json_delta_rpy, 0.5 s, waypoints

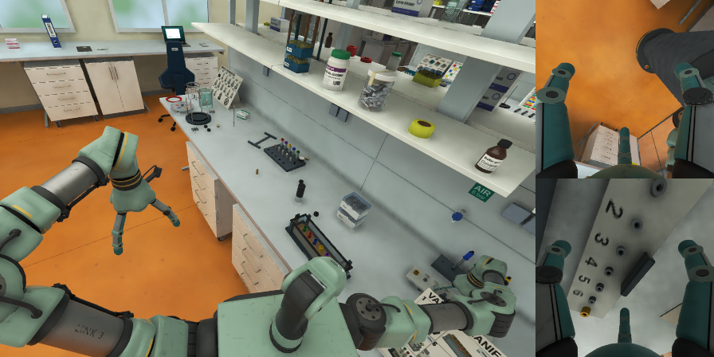R 151 -812 957, -1 0 -100, -51 86 1, 142, tips 0 -86 144, 74 42 144, -74 43 144. L 319 319 1366, 0 0 -100, 0 -100 0, 142, tips 0 82 147, 71 -41 147, -71 -41 147. Base. Camera -131 125 1903, 74 -21 -64, -18 -98 11

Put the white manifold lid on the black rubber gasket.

{"right": {"position": {"x": -2.0, "y": 0.4, "z": -32.0}, "rotation": {"roll": 0.0, "pitch": -0.1, "yaw": -0.1}, "thumb": {"thumb_x": 0.0, "thumb_y": -0.2, "thumb_z": 0.8}, "index": {"index_x": 0.5, "index_y": 0.1, "index_z": -0.3}, "middle": {"middle_x": -0.4, "middle_y": 0.1, "middle_z": -0.2}}, "left": {"position": {"x": -0.6, "y": 0.2, "z": 0.2}, "rotation": {"roll": -0.1, "pitch": 0.0, "yaw": 0.0}}, "base": {"forward": 0.2, "left": 0.1, "turn_left": 0.0}}
